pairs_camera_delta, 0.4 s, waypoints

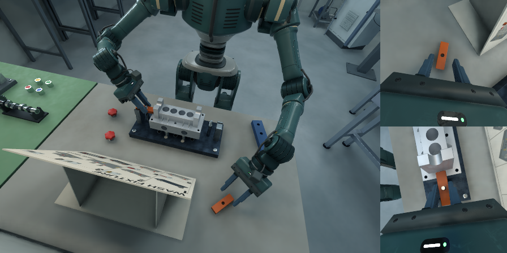R -173 -75 692, 46 66 59, -24 73 -64, 23. L 129 219 568, -56 74 36, -57 -66 49, 46. Base. Camera 618, 6 -62 -78

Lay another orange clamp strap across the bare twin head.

R: rotation rx=-0.1 ry=+0.1 rz=-0.2 grip=-23 | L: position x=+0 y=+0 z=+0 | base forward=+0 left=+0 turn_left=+0.0
